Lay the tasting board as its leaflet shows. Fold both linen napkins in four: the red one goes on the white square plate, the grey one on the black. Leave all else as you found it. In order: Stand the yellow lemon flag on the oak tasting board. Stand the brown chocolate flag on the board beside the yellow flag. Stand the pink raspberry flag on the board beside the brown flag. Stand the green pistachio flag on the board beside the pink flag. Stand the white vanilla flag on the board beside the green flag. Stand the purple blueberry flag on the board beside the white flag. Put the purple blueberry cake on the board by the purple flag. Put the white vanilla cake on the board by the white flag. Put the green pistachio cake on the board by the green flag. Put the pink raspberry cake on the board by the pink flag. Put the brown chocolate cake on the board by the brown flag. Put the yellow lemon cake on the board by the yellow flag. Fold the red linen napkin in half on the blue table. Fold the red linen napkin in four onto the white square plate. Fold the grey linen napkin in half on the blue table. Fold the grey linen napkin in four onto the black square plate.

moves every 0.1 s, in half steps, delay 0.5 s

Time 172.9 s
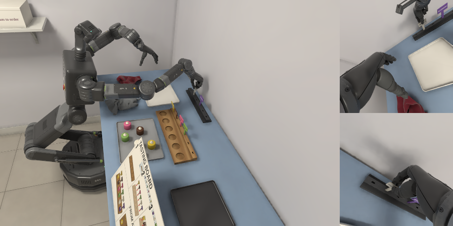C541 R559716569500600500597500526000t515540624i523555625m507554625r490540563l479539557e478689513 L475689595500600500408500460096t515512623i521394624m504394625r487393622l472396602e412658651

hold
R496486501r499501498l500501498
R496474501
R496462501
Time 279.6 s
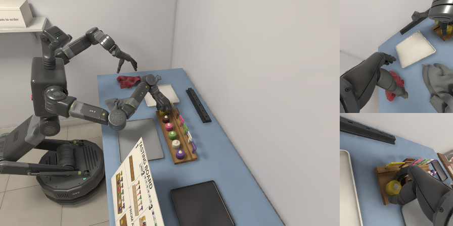C541 R504728515500600500588500453054t515512625i524581626m507581626r491540566l478539559e443705462 L442689566500600500408500460096t515512623i521394624m504394625r487393622l472396602e379658622

hold
hold
R488488483500494500500t500497500i500503500m500503500
R479478464500490500500
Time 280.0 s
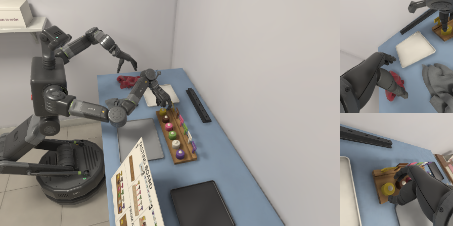C541 R504718515500600500588500453054t515512625i524581626m507581626r491540566l478539559e444699463 L442689566500600500408500460096t515512623i521394624m504394625r487393622l472396602e378658622

R475470445500486500500
R472466439500482500500
R467462434500478500500
R465460430500478500500e475486418
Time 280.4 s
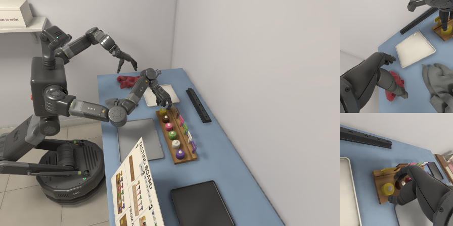C541 R504718515500600500588500453054t515512625i524582626m507581626r491540566l478539559e444699464 L442689566500600500408500460096t515512623i521394624m504394625r487393622l472396602e379658622

R464458426500478500500e468472409
R465458428500478500500e465470416
R465460430500478502500e462478426
R468464438500480502500
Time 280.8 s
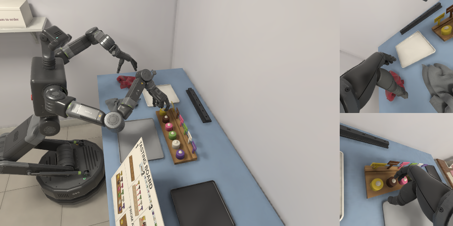C541 R499712504500600500593500463059t515510625i524584626m507584626r491540566l478539559e442699452 L442689566500600500408500460096t515512623i521394624m504394625r487393622l472396602e378658622

R473468447500482500500
R478476456500486500500
R487484474
hold
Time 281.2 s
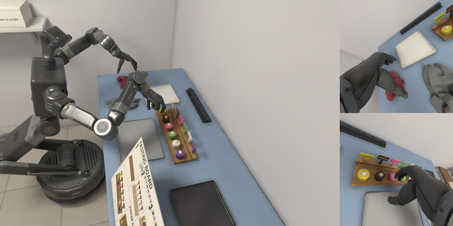C541 R492704488501600500598499479059t515510625i524584626m507584626r491540566l478539559e435694435 L442689566500600500408500460096t515512623i521394624m504394625r487393622l472396602e379658622

hold
hold
hold
R508500517500494500500i500498500m500497500
